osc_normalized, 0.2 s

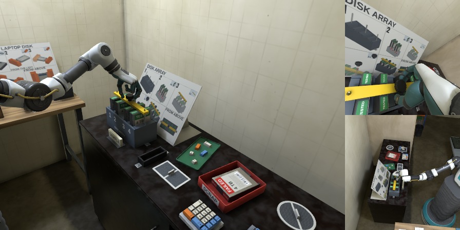R 643 -412 197, 0 0 -100, 45 -90 0, 41, tips 15 19 124, 24 75 125, 7 75 126, -9 40 61, -21 39 56. Base. Camera -210 -887 638, 84 26 -48, 32 -95 6

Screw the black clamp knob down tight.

[0.003, 0.000, -0.002, 0.001, 0.002, 0.610, 0.15, 0.000, 0.000, 0.000, 0.000, -0.008, 0.001, 0.000, 0.000, 0.000, -0.006, 0.006, 0.010, -0.001, -0.001, 0.010, 0.000, 0.000, 0.000]
